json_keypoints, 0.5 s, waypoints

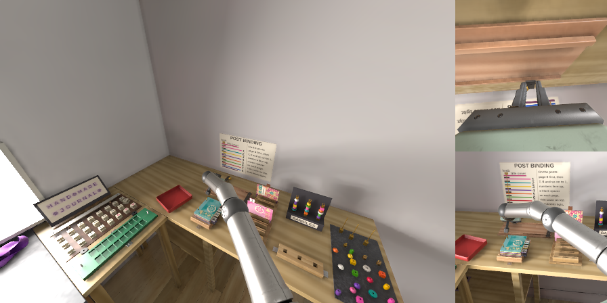R 890 76 40, 61 -38 -69, 54 84 1, 19. Base. Camera 23 139 736, 88 -11 -46, -12 -99 0
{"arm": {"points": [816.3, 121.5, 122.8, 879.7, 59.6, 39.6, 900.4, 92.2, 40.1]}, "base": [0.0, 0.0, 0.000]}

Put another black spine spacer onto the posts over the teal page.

{"arm": {"points": [802.8, 100.5, 123.0, 860.6, 34.3, 39.7, 880.8, 59.4, 40.1]}, "base": [-0.1, 0.1, 0.000]}
